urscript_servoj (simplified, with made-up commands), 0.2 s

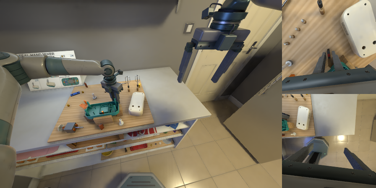R joints 126 47 -92 118 -57 100 -107, 451 -225 1194, 0 0 -100, 0 -100 0, 128. L joints 100 37 -107 107 94 -77 41, 584 176 910, 0 0 -100, -46 -89 0, 26. Torso joints 677. Base. Camera 138 0 1407, 73 0 -69, 0 -100 0
right: servoj([2.2006, 0.8215, -1.6001, 2.0536, -0.9865, 1.7460, -1.8621])
right: rq_move(0)
left: servoj([1.7435, 0.6392, -1.8733, 1.8627, 1.6486, -1.3396, 0.7206])
left: rq_move(204)
set_torso([0.677])
set_base([0.000, 0.000, 0.0000])

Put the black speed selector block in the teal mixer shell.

left: servoj([1.7432, 0.6405, -1.8745, 1.8691, 1.6394, -1.3356, 0.7276])
left: rq_move(255)
set_base([0.000, 0.000, 0.0001])
